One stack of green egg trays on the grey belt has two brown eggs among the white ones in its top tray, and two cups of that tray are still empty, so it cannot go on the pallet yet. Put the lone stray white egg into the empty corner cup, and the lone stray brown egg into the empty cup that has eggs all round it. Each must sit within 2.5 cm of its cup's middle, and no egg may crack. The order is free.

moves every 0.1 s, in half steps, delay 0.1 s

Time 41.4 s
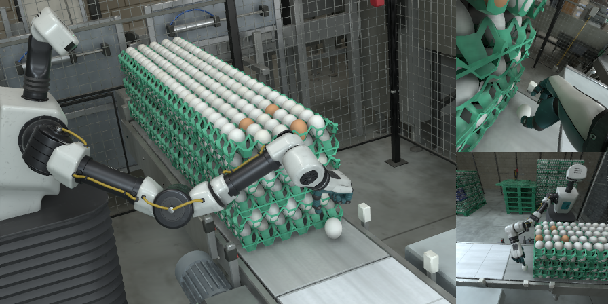C523 R539698610492595531587492549034t515513625i515580626m506544574r490540566l479539559e445673587

R503550503
R498546500
R496538501
R496526501
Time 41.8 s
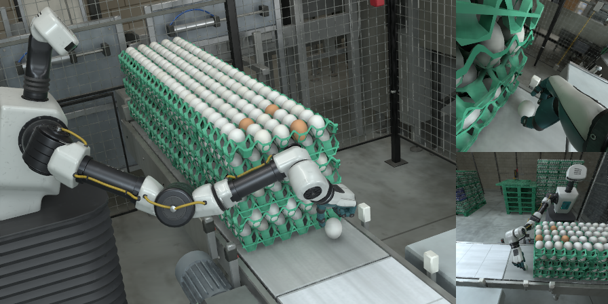C523 R540708610492595531587491549034t515513625i515580626m506544574r490540566l479539559e445674590

R498518502
R498508502
hold
hold
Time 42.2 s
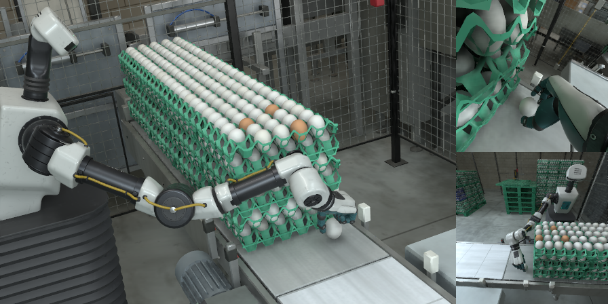C523 R541712611492595531587491549034t515513625i515580626m506544574r490540566l479539559e445675590

hold
Rt500506500i500495500
hold
Rt500507500i500495500
Rt500506500i500494500
Rt500501499i500498499
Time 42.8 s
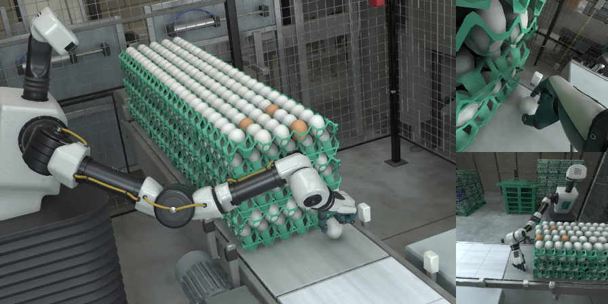C523 R541712611492595531587491549026t515519625i515576626m506544574r490540566l479539559e445675590

Rt501505499i501494499m500500499r500500499l500500499
R496496501t501506499i501494499m500500497r500500497l501500497
hold
Rt500507499m500500497r500500497l501500497
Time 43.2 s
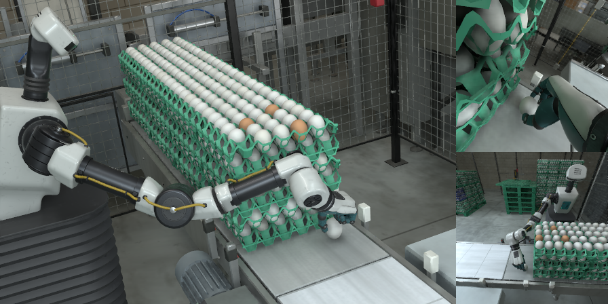C523 R541712611492595531587491549025t515519625i515575625m506544573r490540565l479539558e445675590

Rm500500497r500500497
Ri500494499m500500497l500501498
R496494499
R495482497502500498500t501506499m500500498r499501498l500501499
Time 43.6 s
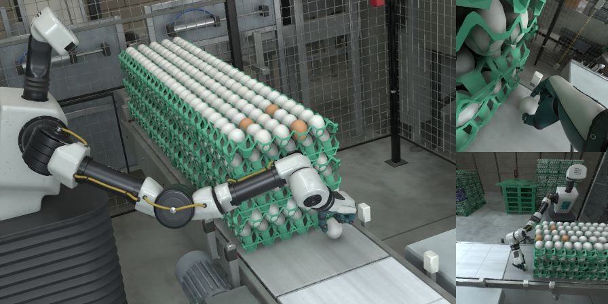C523 R540712611492595531587491549024t515520625i515575625m506544569r491540561l479540555e445675590

R493468494507498497500
R490448490509496498500
R487432483511494498500
R482410480511494496500
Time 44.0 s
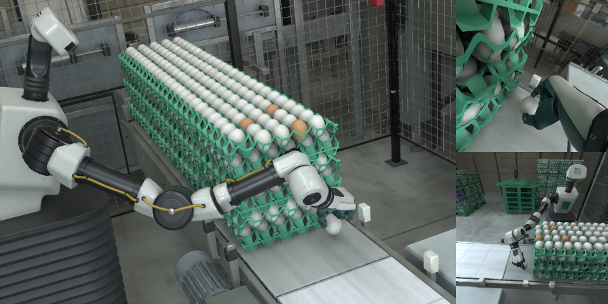C523 R540707609493594534586489550024t515520625i515574625m506544567r490541559l479541554e444674588

R475396474509492496500
R467388474507490497500
R464384476504490499500
R462386479502492498500
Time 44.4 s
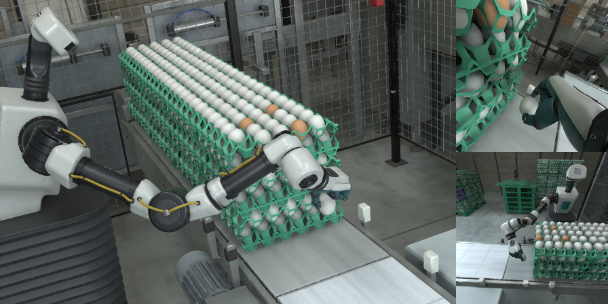C523 R536688605493592539583483553024t515520625i515574625m506544567r490541559l479541554e444671579

R459386481502492498500
R455388482500492498500
R450388483
R448390485498494498500
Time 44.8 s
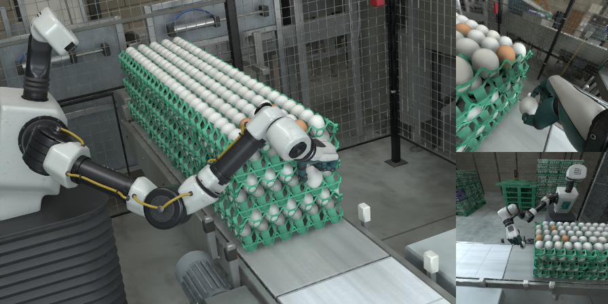C523 R528666601492591540580482558024t515520625i515574625m506544567r490541559l479541554e443665572

R445390488498494498500
R442392491498494498500t499506499r500501499
R437394496497494497500
R429402505497492497500
